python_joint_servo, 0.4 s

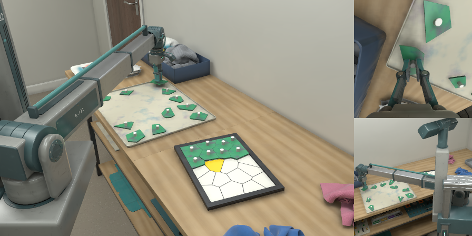R joints -75 90 254 254 0 -90 103, 305 934 48, 0 0 -100, -47 -88 0, 12. Torso joints 588. Base. Camera 452 -683 743, -3 87 -50, 100 2 -3
arm.servo_j([-1.304, 1.568, 0.254, 0.254, 0.001, -1.565, 1.796])
arm.gripper.move(0.012)
torso.move(0.588)
base.move(0.000, 0.000, 0.000)

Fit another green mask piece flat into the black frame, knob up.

arm.servo_j([-1.258, 1.591, 0.219, 0.219, 0.002, -1.589, 1.531])
arm.gripper.move(0.000)
